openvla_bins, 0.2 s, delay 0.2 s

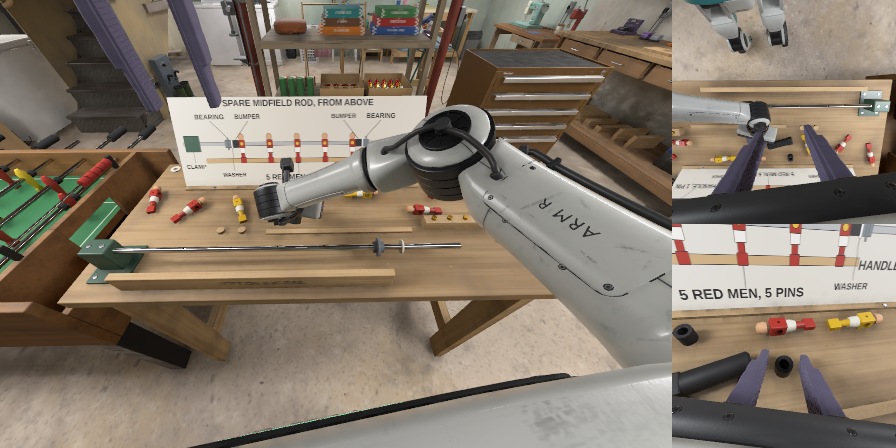R -74 -53 675, 17 -5 98, 97 18 -16, 46. L -189 -156 274, 0 66 75, -99 12 -11, 60. Base. Head -9 49. Camera 1342, 0 -66 -75

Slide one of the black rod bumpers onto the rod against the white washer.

128 129 129 128 128 128 91 128 128 128 128 128 128 120 128 128 128 128 128
